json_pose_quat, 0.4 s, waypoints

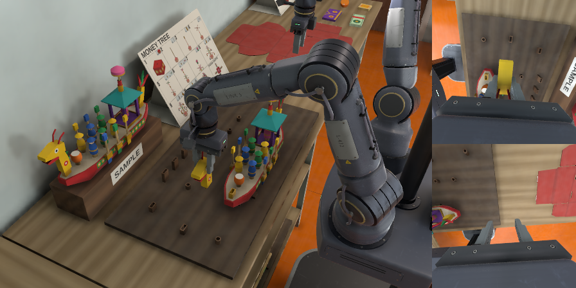R 426 -425 1025, 1 0 -100, 0 -100 0, 48. L 469 223 972, 1 0 -100, 100 0 1, 25. Base. Camera 81 943 1746, 33 -68 -65, -90 -44 0
{"right": {"position": [0.426, -0.425, 1.025], "rotation": [0.001, 1.000, 0.000, 0.007], "gripper": 0.048}, "left": {"position": [0.469, 0.223, 0.972], "rotation": [0.002, 0.706, 0.708, 0.005], "gripper": 0.025}, "base": [0.000, 0.000, 0.000]}

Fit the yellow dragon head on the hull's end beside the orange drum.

{"right": {"rotation": [0.001, 1.000, 0.000, 0.008]}, "left": {"position": [0.408, 0.190, 0.963], "rotation": [0.000, 0.706, 0.708, 0.002], "gripper": 0.023}}
